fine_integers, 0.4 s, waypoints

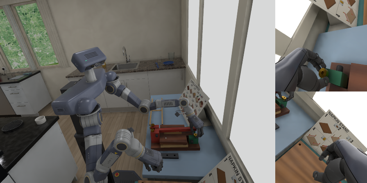R 415 -359 242, 0 0 -100, 99 17 0, 18, tips 15 24 125, 16 69 125, 7 44 74, -10 40 66, -22 39 59. L 678 23 100, 0 0 -100, -66 75 0, 22, tips 17 -30 124, 24 -66 126, 6 -66 126, -10 -40 62, -21 -40 56. Base. Camera 487 -846 887, -18 88 -43, 98 13 -13
41506,-35865,24185,20207,24044,-48,1782,1498,2362,12481,1558,6913,12542,655,4374,7378,-985,4002,6572,-2161,3910,5902,67764,2294,10025,-11027,29400,-40,2152,1713,-2951,12404,2447,-6587,12554,637,-6620,12581,-973,-4046,6203,-2114,-3977,5565,0,0,0

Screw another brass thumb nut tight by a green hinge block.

41357,-35950,24211,20201,24036,-39,1768,1518,2285,12478,1553,6898,12538,653,4389,7386,-990,3995,6571,-2139,3911,5904,67554,2076,10023,-21785,22623,-62,2302,1726,-2865,12390,2431,-6562,12548,634,-6719,12575,-985,-4088,6166,-2072,-3981,5570,5,5,0
